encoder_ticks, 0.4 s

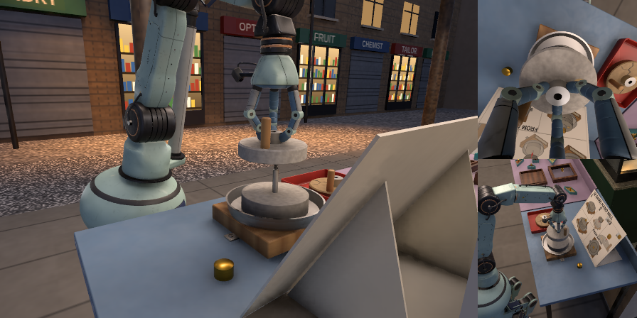R joints 20 3 96 4 70 -71, 405 -140 1023, 0 0 -100, 65 76 0, 30, tips 0 -23 146, 20 12 146, -20 11 146. Torso joints 158. Base. Camera 593 -703 1118, -41 88 -24, 90 43 1
2279,2086,3143,2097,2846,1243,30,0,-23,146,20,12,146,-20,11,146,158,0,0,2048

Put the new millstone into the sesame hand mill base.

2264,2093,3148,2097,2829,1255,16,0,0,135,-6,-3,129,8,-5,127,158,0,0,2048
